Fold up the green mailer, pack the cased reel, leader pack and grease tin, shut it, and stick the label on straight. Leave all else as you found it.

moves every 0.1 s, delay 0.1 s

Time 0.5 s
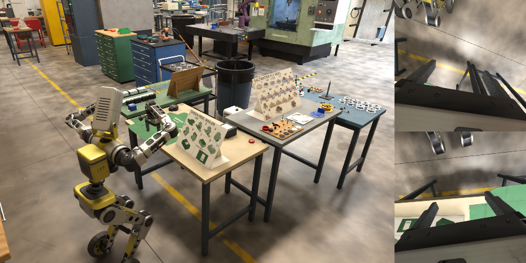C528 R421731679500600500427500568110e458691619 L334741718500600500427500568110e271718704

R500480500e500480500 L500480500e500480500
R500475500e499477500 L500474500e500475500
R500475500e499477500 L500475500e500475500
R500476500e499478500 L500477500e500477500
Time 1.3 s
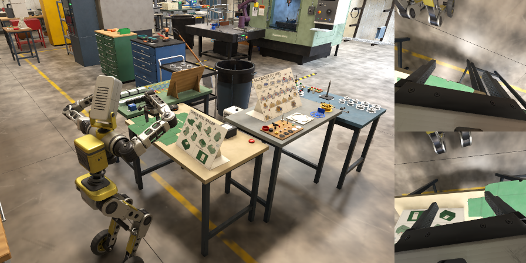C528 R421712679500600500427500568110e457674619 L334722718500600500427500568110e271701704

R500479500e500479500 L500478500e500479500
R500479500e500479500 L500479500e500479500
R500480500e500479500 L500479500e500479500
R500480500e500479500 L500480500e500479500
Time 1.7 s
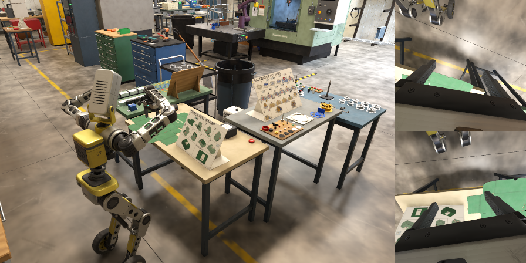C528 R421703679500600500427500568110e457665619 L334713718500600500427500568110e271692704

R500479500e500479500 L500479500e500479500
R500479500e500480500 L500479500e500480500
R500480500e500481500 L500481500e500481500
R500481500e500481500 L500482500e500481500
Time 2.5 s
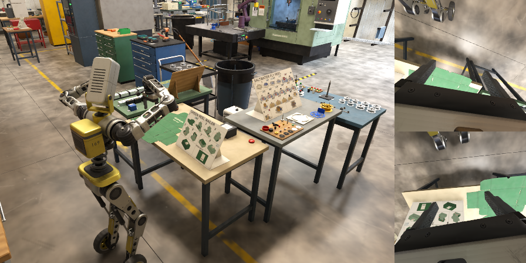C528 R421687679500600500427500568110e457648619 L334696718500600500427500568110e271675704

R500487500e502484500 L500487500e500486500
R500493500e501490501 L500492500
hold
hold
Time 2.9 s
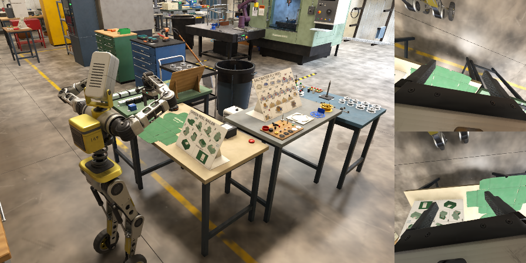C528 R421682679500600500427500568110e458641619 L334692718500600500427500568110e271669704

hold
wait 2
R500499500
L501500500
L501501500499499499500
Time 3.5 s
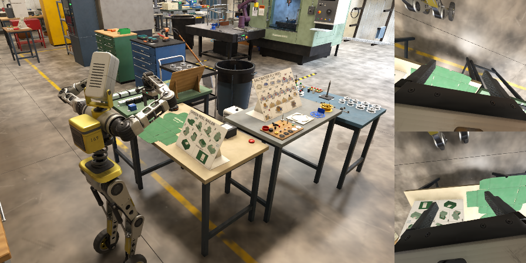C528 R421682679500600500427500568110e458642619 L334692718500600500427500568110e271669704

L501503501
L502504502498499499500
L503504502498498498500
Re500500500 L504505501498498497500e501508501
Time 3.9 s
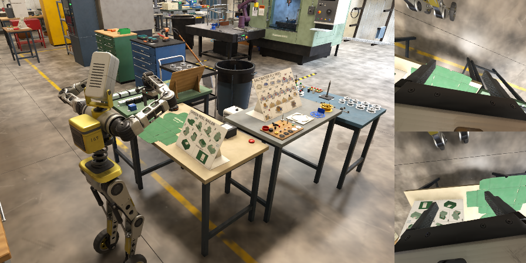C528 R421682679500600500427500568110e458641619 L334693718501600498426502567110e271669704

L505506501497498497500e503510502
L507507502497498497500e502510502
L508508502497498497500e505509503
L510508502496498496500e505510503
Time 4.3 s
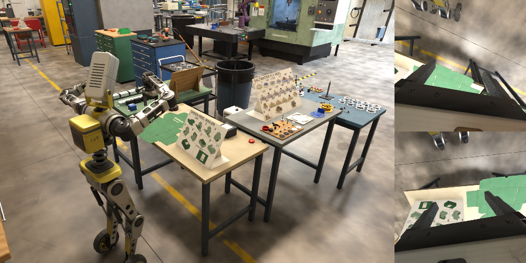C528 R421682679500600500427500568110e458642619 L337695719506600495424508565110e271673705

L512509502496498496500e506511504
L514510502496498496500e508510505
L516509501496499496500e509511506
L518509501496500497500e512509508
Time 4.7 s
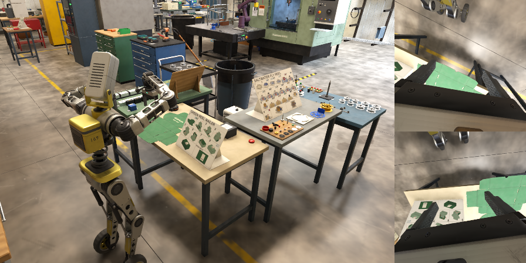C528 R421682679500600500427500568110e458642619 L341699720511599489423516562110e274677706

L520509500496500497500e512508508
L522508500497501497500e514506509
L522508500497501498500e516504510
L523507500498502499500e518502511
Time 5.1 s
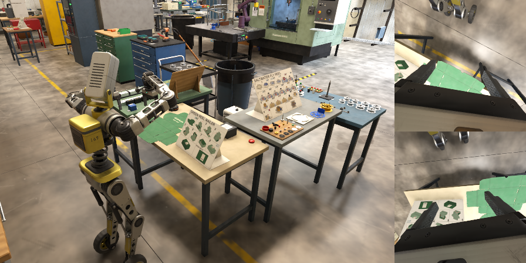C528 R421682679500600500427500568110e458641619 L350703720516597484424523561110e279681710

L524506499e519501511
L523505498499502500500e519496511
L522504499500503501500e516495510
L522504500501503501500e517491510
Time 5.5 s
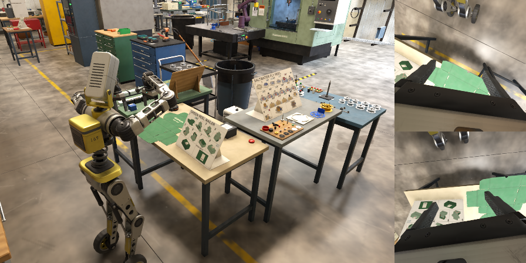C528 R421682679500600500427500568110e458641619 L360706720516597481426524562110e287681715

L520503500502502502500e516491509
L518502500503502502500e516490508
L517501502504502503500e516488508
L515501503504501503500e514485507
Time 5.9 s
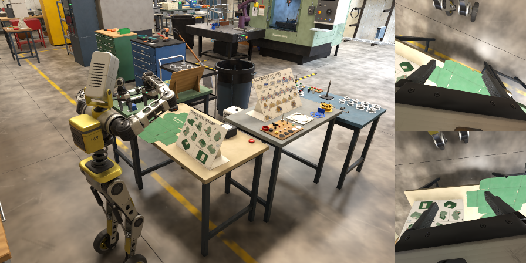C528 R421682679500600500427500568110e458641619 L368707720512598483428521566110e294677719

L513500504504501503500e514485506
L510500504505501503500e513484505
L508499505505501503500e511485504
Re500499500 L506498506505500503500e509486503
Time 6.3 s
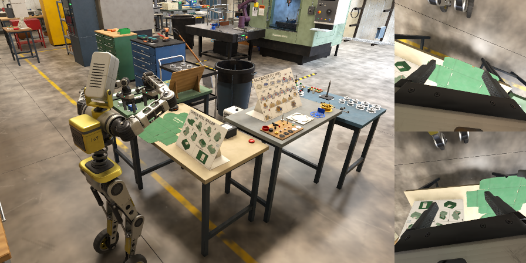C528 R421682679500600500427500568110e458642619 L374707722507599489428513568110e301671722

L505498506505499503500e509487502
L504499506505499503500e506486501
L503499505504500502500e506489501
L502499504503500502500e503491500
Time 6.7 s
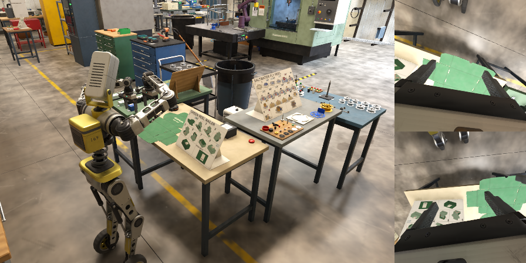C528 R421682679500600500427500568110e458641619 L376707725502600496427504568110e304665723

L501499504e503493500
L500499503502499501500e502496500
hold
L500500500
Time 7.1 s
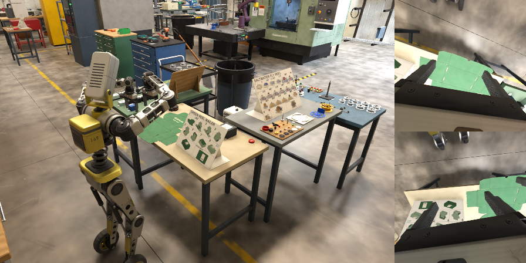C528 R421682679500600500427500568110e458641619 L377706726500600500427500568110e305662723

hold
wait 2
B500500502
B497500509
B493500521
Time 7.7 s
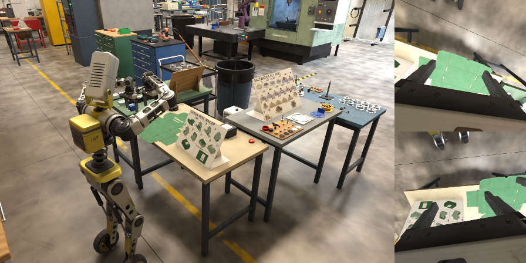C528 R421682679500600500427500568110e458641619 L377706726500600500427500568110e305662723

L498500500 B488500535
R498499500 B485499548
L498500500 B481499559
R499500500 B479499567
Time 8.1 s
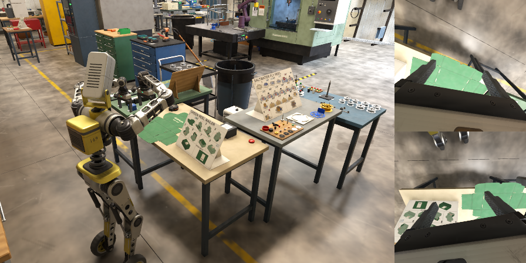C528 R411682682500600500421500561110e453641625 L362706725500600500420500561110e291662714

B477499572
R499500500 B476498575
B476498576
B477498574
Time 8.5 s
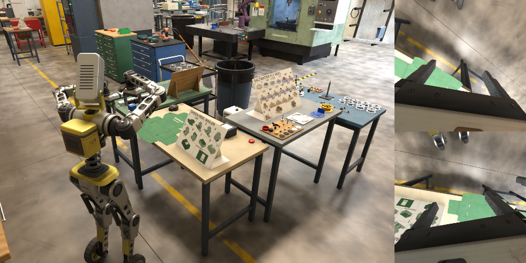C528 R387682685500600500410500543110e440641638 L330706716500600500410500543110e264662691

R500500500 B478498569
L500500500 B481499561
B484499552
B487500540
